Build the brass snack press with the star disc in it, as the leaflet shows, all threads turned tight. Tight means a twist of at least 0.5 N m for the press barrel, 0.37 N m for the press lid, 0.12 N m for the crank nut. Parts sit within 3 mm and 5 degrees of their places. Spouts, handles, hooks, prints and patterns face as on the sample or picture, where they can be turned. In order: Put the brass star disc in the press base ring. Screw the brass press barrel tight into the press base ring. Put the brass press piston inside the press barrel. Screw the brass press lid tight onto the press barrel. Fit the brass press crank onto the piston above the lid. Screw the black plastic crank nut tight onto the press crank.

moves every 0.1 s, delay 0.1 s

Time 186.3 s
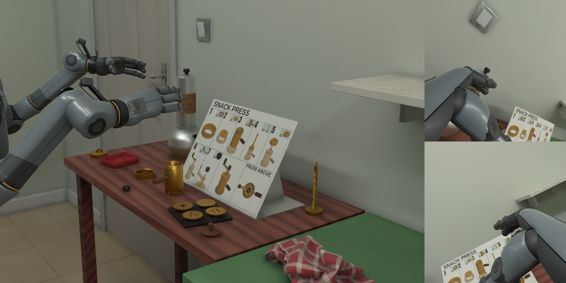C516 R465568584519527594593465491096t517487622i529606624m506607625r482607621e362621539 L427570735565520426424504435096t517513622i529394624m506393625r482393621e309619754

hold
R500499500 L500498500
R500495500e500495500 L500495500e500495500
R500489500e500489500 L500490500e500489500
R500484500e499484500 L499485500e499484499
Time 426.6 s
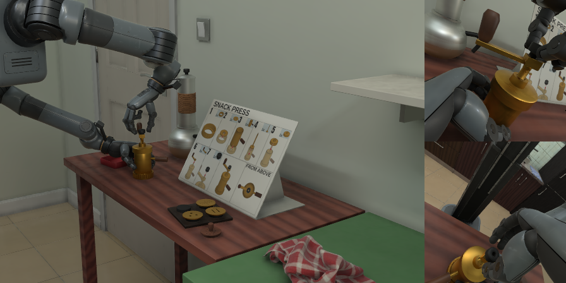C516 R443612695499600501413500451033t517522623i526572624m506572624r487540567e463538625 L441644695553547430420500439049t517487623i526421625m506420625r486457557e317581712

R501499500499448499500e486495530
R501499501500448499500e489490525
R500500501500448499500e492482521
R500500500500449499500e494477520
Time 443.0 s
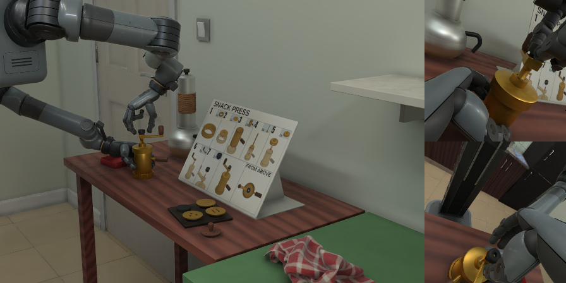C516 R443612694500600501405500470035t515521623i526571624m506573625r487540564e465531624 L441644695554547430420500439049t517487623i526421625m506421624r486457557e316581712

R501500502500448499500m500499500e484498533
R501500502500448499500 Le500500500
R501499501500448498500
R500499501500448498500
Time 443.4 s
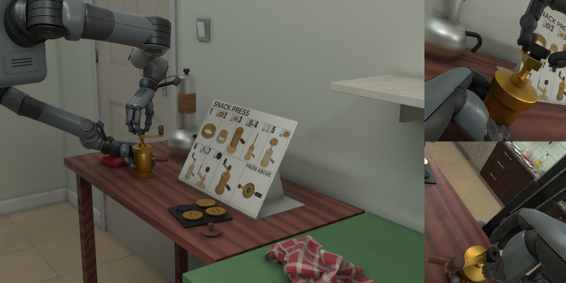C516 R443612695499600501461501408033t517522623i526571624m506571625r487540566e458530640 L441644695553547430420500439049t517487623i526422625m506421624r486457557e317581712

R499500501500450499500e494492512
R499500501500458499500
R499500500500468499500
R500500499500483499500
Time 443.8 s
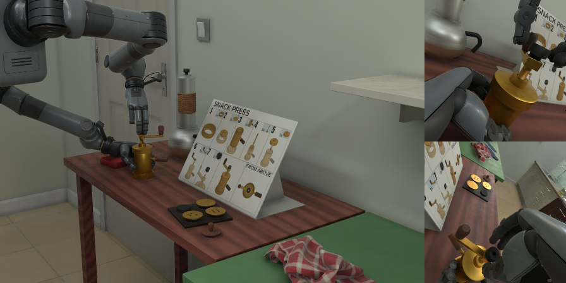C516 R443612695500600501527501404033t517522623i526571624m506571625r487540566e456527642 L441644695554547430420500439049t517487623i526422625m506421624r486457557e317581712

hold
R500500500500499500500
hold
hold
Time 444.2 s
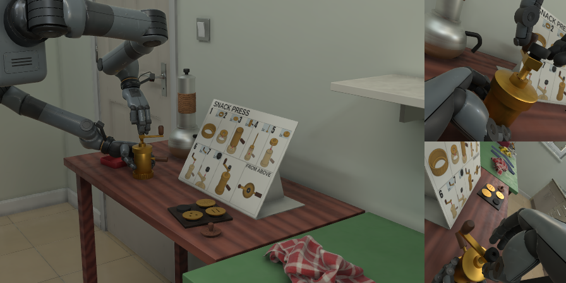C516 R443612695500600501537501407033t517522623i526571624m506571625r487540566e456527642 L441644695553547430420500439049t517487623i526422625m506421624r486457557e317581712

R500500500t500503500i500499500m500497500
Rt500505500i500496500m500495500
Rm500495500
Rt500504500i500496500m500495500
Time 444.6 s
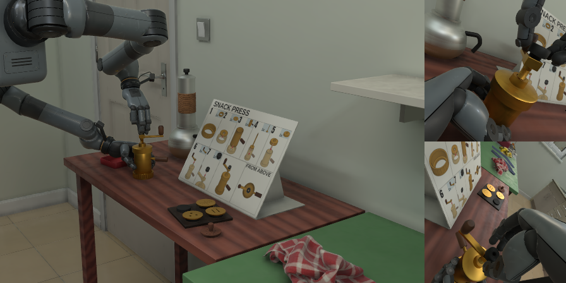C516 R443612695500600501537501407027t517525623i526569624m506568625r487540566e456527642 L441644695553547430420500439049t517487623i526422625m506421624r486457557e317581712

Rt500504500i500496500m500495500
Rm500495500
Rt500504500i500496500m500495500
Rt500499500i500496500m500500499
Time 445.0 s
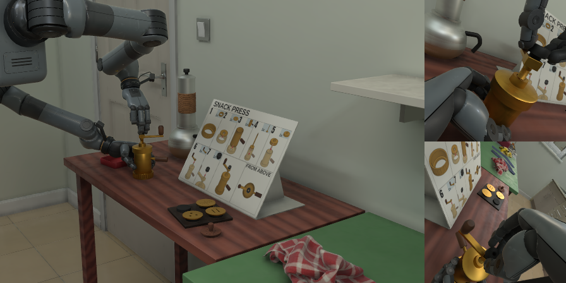C516 R443612695500600501537501407018t517529624i525564624m506563625r487540566e456527642 L441644695553547430420500439049t517487623i526422625m506421624r486457557e317581712

Ri500496500m500501499
Rt501509498i500498499m500495498
R500502500t503525492i499492497m500487496r500500498
R500503500t503531488i499488495m500485494r500500497
